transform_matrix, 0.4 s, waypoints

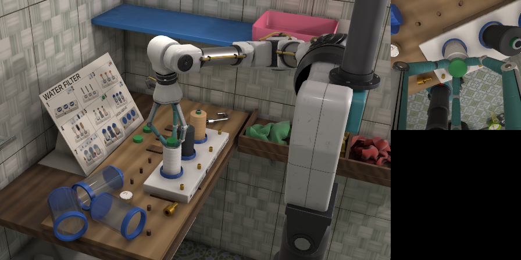R 454 -305 947, -7 -5 -100, -79 -61 8, 29, tips 0 -18 197, 20 13 199, -18 11 198. Base. Camera -25 841 1702, 29 -82 -50, -93 -36 5
matrix: 0.608 -0.791 -0.067 0.454 -0.794 -0.606 -0.048 -0.305 -0.002 0.082 -0.997 0.947; gripper: 0.029; thumb: 0.000 -0.018 0.197; index: 0.020 0.013 0.199; middle: -0.018 0.011 0.198
base: 0.000 0.000 0.000

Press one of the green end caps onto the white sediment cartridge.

matrix: 0.608 -0.791 -0.067 0.452 -0.794 -0.607 -0.042 -0.305 -0.007 0.079 -0.997 0.931; gripper: 0.013; thumb: 0.000 0.006 0.189; index: -0.014 -0.008 0.185; middle: 0.014 -0.008 0.184
